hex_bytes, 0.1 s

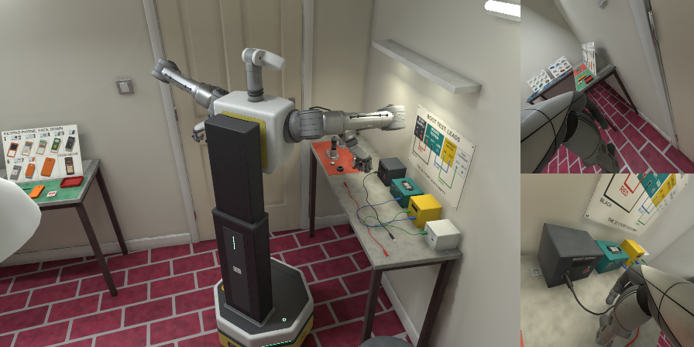R 480 1021 1595, 3 100 -2, 62 -4 -79, 10, tips 17 32 122, 18 69 123, 7 47 80, -11 43 71. L -369 912 1800, -5 100 8, 100 5 1, 15, tips 16 -29 122, 18 -73 124, 7 -47 80, -11 -43 71. Base. Camera 1894, -3 53 85, 100 5 0

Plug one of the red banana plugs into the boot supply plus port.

7837D08287FF8166A0E74800800800800800800800800800800800800800800800800800800DB3800800800800800800800800800800800800800800800
